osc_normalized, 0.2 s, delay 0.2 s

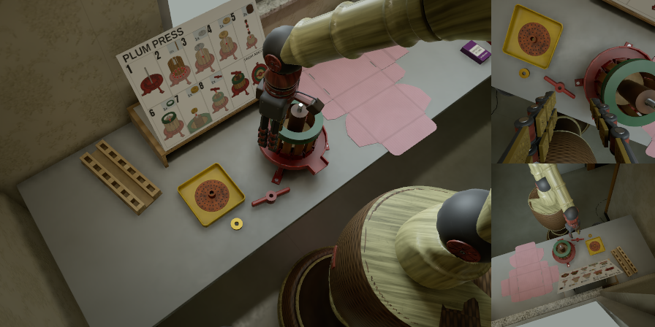R 422 -196 1057, -1 -1 -100, -26 -97 1, 48. Base. Camera 399 301 1831, 8 -46 -88, -98 -21 2

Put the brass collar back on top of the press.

[0.083, 0.210, -0.169, 0.000, 0.000, 0.000, 0.21, 0.000, 0.000, 0.000]
